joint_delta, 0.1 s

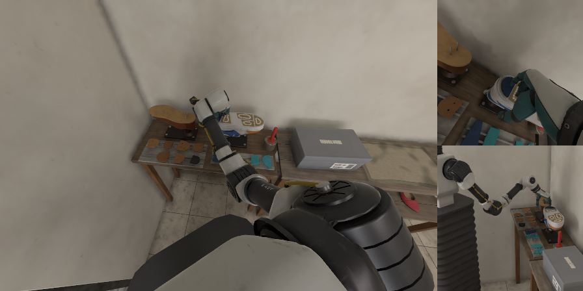R joints 31 6 83 -16 -83 34, 579 -336 207, 1 0 -100, 79 -61 1, 47, tips 15 4 124, 16 89 125, 7 43 74, -10 40 66, -21 39 59. Torso joints 438. Base. Head -30 52. Camera 59 -41 754, 54 -31 -79, -50 -87 0

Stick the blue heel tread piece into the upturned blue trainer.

R500499496499504501499t501500500i499499500m500500500r499500500l500500500 B500500500 E500500
